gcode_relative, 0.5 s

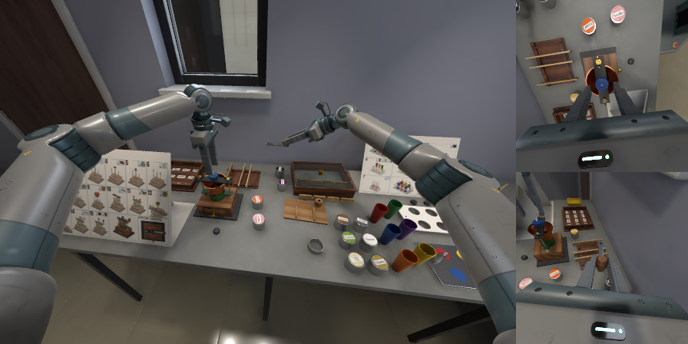R 854 -52 270, 32 75 -57, 92 -39 0, 27. L 672 245 235, 0 0 -100, -100 2 0, 53. Base. Camera 144 9 639, 78 8 -62, 10 -100 0

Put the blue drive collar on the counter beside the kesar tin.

T1 G91 G1 X0.0 Y0.0 Z0.0 A0.0 B0.0 C0.0 S0.2
T2 G91 G1 X0.4 Y0.8 Z-25.4 A-0.1 B0.2 C0.0 S52.8
